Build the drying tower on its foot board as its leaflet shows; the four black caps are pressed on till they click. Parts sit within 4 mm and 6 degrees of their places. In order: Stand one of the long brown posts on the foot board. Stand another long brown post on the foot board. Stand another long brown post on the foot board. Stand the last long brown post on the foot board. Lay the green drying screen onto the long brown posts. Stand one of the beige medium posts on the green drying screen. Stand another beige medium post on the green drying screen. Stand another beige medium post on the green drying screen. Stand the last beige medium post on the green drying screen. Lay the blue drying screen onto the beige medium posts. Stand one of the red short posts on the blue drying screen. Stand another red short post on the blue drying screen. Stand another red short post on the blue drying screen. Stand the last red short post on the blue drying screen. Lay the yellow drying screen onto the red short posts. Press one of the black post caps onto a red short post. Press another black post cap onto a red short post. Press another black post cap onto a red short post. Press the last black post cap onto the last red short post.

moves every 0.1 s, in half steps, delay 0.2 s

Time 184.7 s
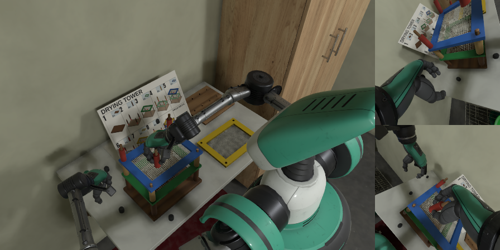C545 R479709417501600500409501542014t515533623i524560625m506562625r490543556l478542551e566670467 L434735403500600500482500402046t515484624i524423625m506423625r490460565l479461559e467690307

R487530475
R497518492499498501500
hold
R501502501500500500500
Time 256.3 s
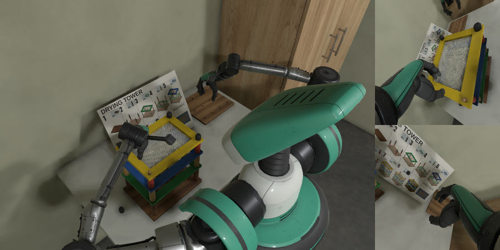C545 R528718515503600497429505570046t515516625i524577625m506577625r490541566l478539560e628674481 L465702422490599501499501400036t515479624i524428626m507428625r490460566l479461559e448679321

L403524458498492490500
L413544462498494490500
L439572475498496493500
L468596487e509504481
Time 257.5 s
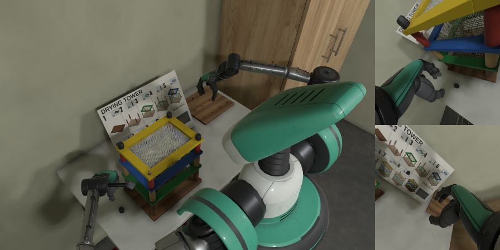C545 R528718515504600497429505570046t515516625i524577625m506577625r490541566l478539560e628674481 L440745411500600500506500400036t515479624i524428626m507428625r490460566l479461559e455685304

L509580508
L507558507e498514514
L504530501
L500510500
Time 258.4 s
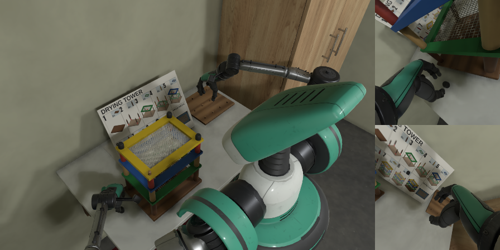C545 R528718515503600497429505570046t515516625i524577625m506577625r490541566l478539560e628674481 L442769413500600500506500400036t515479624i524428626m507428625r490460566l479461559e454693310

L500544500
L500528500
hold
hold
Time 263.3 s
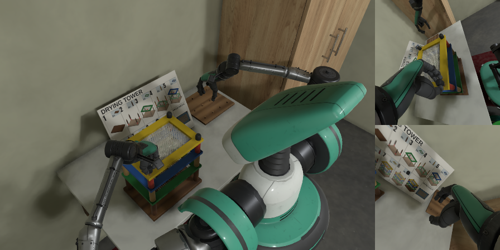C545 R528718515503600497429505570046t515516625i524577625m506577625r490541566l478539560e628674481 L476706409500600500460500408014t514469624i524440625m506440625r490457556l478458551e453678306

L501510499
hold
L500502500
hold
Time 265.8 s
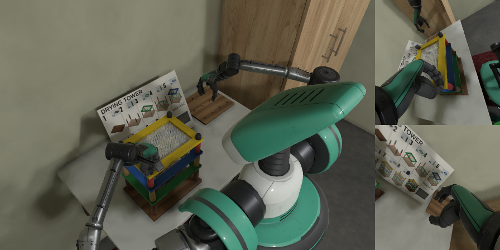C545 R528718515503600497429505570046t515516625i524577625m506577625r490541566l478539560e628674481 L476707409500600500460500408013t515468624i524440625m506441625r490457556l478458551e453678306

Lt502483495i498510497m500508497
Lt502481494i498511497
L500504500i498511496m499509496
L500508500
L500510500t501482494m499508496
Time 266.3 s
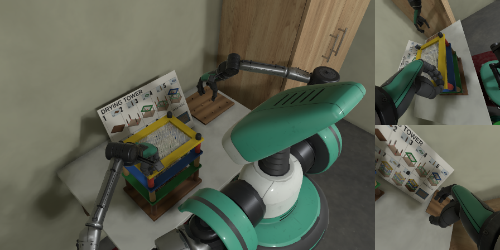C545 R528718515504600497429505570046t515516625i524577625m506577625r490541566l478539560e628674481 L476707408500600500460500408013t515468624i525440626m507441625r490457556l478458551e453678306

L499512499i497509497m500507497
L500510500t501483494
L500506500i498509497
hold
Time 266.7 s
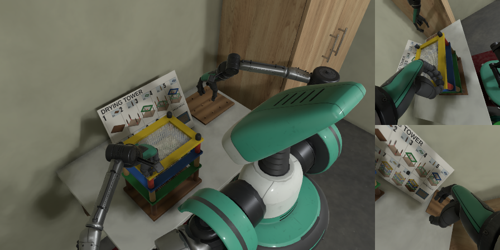C545 R528718515504600497429505570046t515516625i524577625m506577625r490541566l478539560e628674481 L475709408500600500460500408013t515468624i524440625m505441624r490457556l478458551e453679306

Lt501482494
hold
Lt500491498i499505499m500504499
L500502500t500501500i499500500m500501500
Li500499500m500499500
L500502500t500501500i500498500m500498500
Lt500501500i500498500m500497500
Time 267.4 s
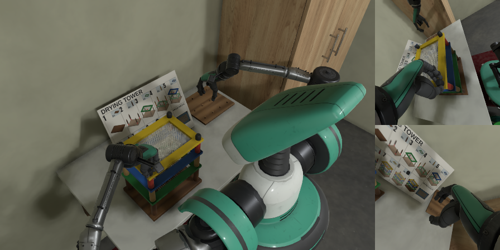C545 R528718515503600497429505570046t515516625i524577625m506577625r490541566l478539560e628674481 L476709408500600500460500408014t515470624i524440626m506441625r490457556l478458551e453679306

L500500500t500502500i500497500m500497500
L500492500t500508500i500491500m500491500r500502503l501502502
L500478500t500512500i500486500m500486501r500501503l501503503
L494460497t500511500i500487500m501487501r500502506l500502505
L483444495m501492500r500500504
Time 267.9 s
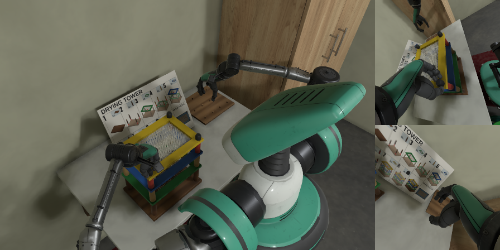C545 R528718515504600497429505570046t515516625i524577625m506577625r490541566l478539560e628674481 L475708409500600500460500408024t515474625i524435626m506435625r490457557l478459552e453679306

L460450488r500500502
L430474479r500500502l501500502
L410498475r500500502
L404508472r500500502l501500502
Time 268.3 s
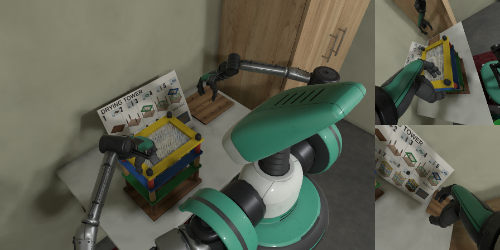C545 R528718515503600497429505570046t515516625i524577625m506577625r490541566l478539560e628674481 L472698407500600500460500408047t515484624i524422626m507422625r490459562l478461556e453677306

L404512472r500500502l500500502
L404512472
L408512473r500501501
L414510476r500501501
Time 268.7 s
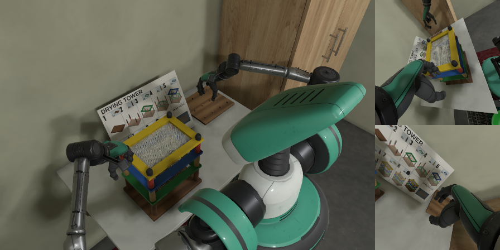C545 R528718515503600497429505570046t515516625i524577625m506577625r490541566l478539560e628674481 L452698401500600500460500408048t515485624i524422626m507422625r490459564l479461559e455676301

L427510480
L444506484
L466504490
L484504497
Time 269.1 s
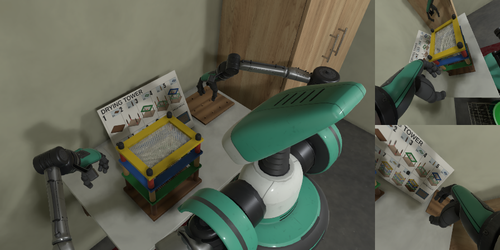C545 R528718515503600497429505570046t515516625i524577625m506577625r490541566l478539560e628674481 L435700395500600500460501408048t515485624i524422626m507422625r490460566l478461560e455677301

hold
hold
hold
hold
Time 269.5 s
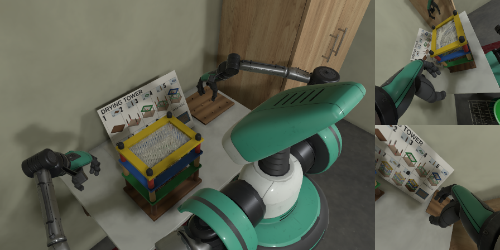C545 R528718515504600497429505570046t515516625i524577625m506577625r490541566l478539560e628674481 L430700394500600500460500408048t515485624i524422626m507422625r490460566l478461560e455677302

hold
hold
hold
hold
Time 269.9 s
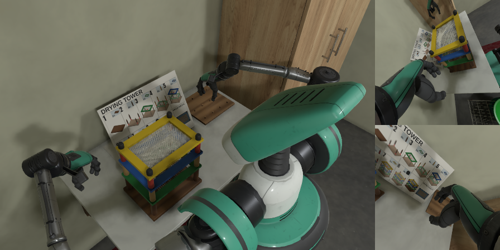C545 R528718515504600497429505570046t515516625i524577625m506577625r490541566l478539560e628674481 L430700394500600500460500408048t515485624i524422626m507422625r490460566l478461560e455677302

hold
hold
hold
hold
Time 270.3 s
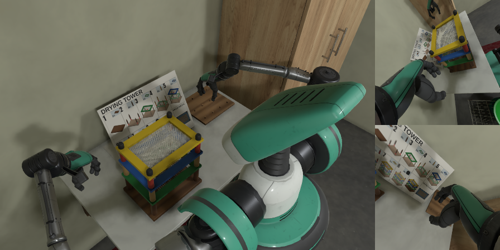C545 R528718515504600497429505570046t515516625i524577625m506577625r490541566l478539560e628674481 L430700394500600500460500408048t515485624i524422626m507422625r490460566l478461560e455677302

done
